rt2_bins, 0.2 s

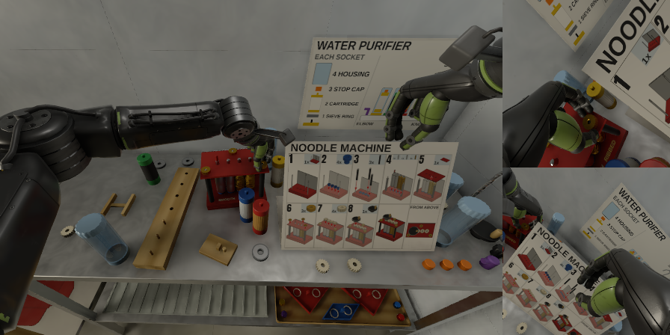R 424 -258 1177, 0 0 -100, 98 17 0, 12, tips 15 33 124, 24 60 126, 7 61 125, -10 40 66, -22 39 59. L 561 -22 990, 0 -1 -100, -90 43 0, 28, tips 15 -26 124, 23 -69 126, 7 -69 125, -10 -41 64, -22 -40 58. Base. Head 1 43. Camera 106 0 1402, 73 1 -69, 2 -100 0

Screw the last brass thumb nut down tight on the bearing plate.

0 128 128 128 128 128 128 221 128 128 128 128 128 128 128 128 128 128 128 128 128 128 128 128 128 128 128 128 204 182 128 128 128 128 128 128 128 128 128 128 128 129 128 128 129 128 128 128 128 128
